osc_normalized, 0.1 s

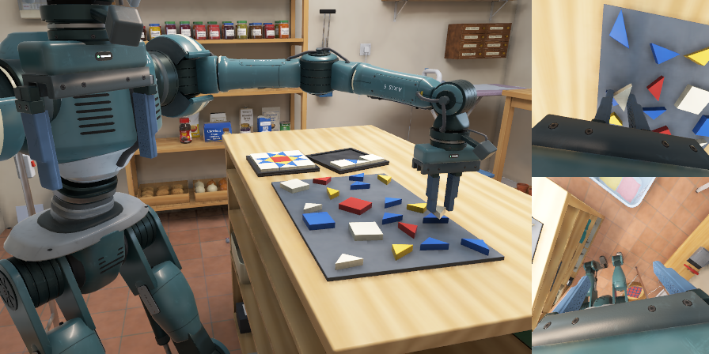R 356 -217 253, 0 0 -100, 0 -100 0, 110. L 614 331 55, 1 0 -100, -78 -63 -1, 25. Base. Camera 725 -475 376, -51 79 -33, 84 54 -2

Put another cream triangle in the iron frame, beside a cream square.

[0.000, 0.000, 0.000, 0.000, 0.000, 0.000, -1.00, -0.132, 0.101, 0.017, 0.000, -0.001, 0.036, 0.67, 0.000, 0.000, 0.000]
